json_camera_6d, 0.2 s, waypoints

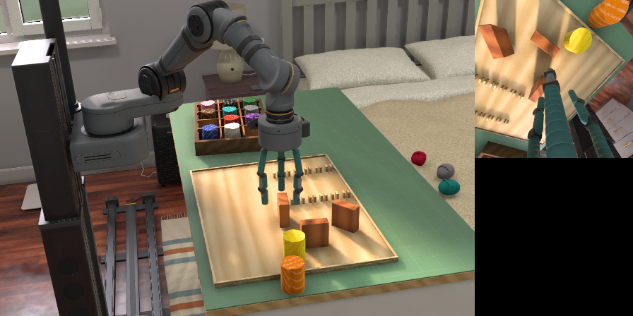R 104 88 1506, 4 89 45, -10 45 -89, 69. Base. Camera 861, -5 -90 -44
{"arm": {"position": [0.104, 0.088, 1.506], "rotation": [0.995, 0.005, -0.104, -0.095, 0.450, -0.888], "gripper": 0.069}, "base": [0.000, 0.000, 0.000]}

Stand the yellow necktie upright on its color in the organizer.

{"arm": {"position": [0.115, 0.114, 1.461], "rotation": [0.995, -0.007, -0.099, -0.086, 0.448, -0.890], "gripper": 0.069}, "base": [0.000, 0.000, 0.000]}
